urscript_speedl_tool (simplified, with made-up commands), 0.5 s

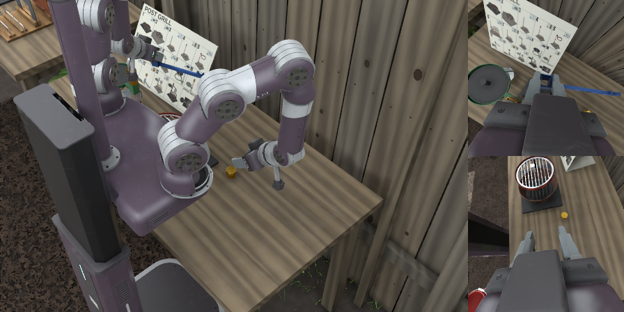R 27 1149 1082, -49 68 54, 75 1 66, 50. L -261 1077 1475, 32 69 65, 90 -1 -43, 24. Base. Camera 1427, 0 73 69, 100 0 0

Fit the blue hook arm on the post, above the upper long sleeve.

right: speedl(in_tool([-0.001, 0.000, -0.001, 0.00, 0.00, 0.00]), a=5)
right: rq_move(120)
left: speedl(in_tool([0.049, -0.086, -0.136, -0.49, 0.02, 0.46]), a=5)
left: rq_move(255)
set_base([0.000, 0.000, 0.000])
